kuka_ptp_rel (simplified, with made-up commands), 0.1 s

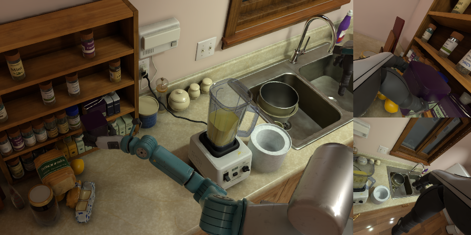R joints 162 -13 -108 26 -53 109 -141, 347 12 770, 0 0 -100, 100 0 0, 96, tips 15 -12 123, 21 106 124, 4 106 125. L joints 41 0 66 97 -51 -35 91, 375 731 284, 68 67 -31, 70 -71 0, 77, tips 14 -2 124, 21 -94 126, 4 -94 125. Torso joints 491. Camera -484 308 1391, 67 10 -74, 22 -97 7

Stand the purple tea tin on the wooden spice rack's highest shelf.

L: PTP_REL {A1 1.80, A2 1.61, A3 -1.29, A4 1.15, A5 1.04, A6 -3.03, A7 -2.81}
L: GRIP(62.3)
